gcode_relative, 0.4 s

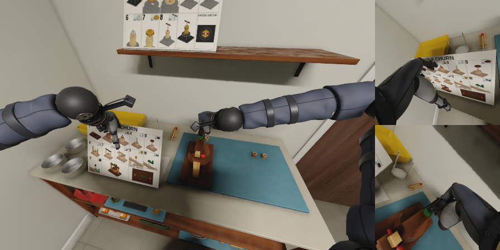R 549 -144 270, 24 4 -97, 96 15 25, 0, tips 21 44 80, 17 47 124, 6 44 75, -10 40 66, -22 39 60. L 519 201 317, 0 -1 -100, -96 -26 0, 96, tips 15 13 123, 24 -106 124, 6 -106 125, -10 -40 66, -21 -39 59. Base. Camera 132 -12 649, 77 -12 -63, -15 -99 0

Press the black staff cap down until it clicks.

T1 G91 G1 X0.4 Y-0.2 Z12.0
T1 M100 (index) 1.0 -0.6 -1.3
